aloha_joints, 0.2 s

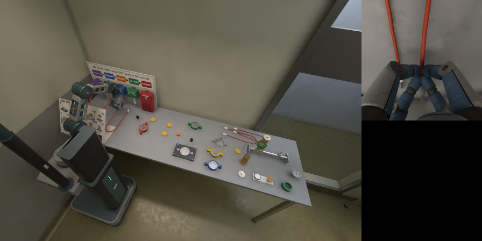R joints 89 13 28 96 -9 53 -49, 13 -585 76, 9 -6 -99, 70 -71 10, 6, tips 0 -14 158, 14 0 158, 0 10 153, -11 0 154. Torso joints 593. Base. Camera -811 337 1183, 15 -65 -75, -96 -29 6
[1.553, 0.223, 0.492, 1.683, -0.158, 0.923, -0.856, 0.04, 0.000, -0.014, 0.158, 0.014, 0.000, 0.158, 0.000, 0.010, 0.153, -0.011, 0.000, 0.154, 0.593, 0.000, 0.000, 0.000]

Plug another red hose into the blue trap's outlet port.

[1.548, 0.236, 0.359, 1.717, -0.174, 0.998, -0.863, 0.00, 0.000, 0.006, 0.146, -0.016, 0.000, 0.139, 0.000, -0.007, 0.142, 0.009, 0.000, 0.141, 0.593, 0.000, 0.000, 0.000]
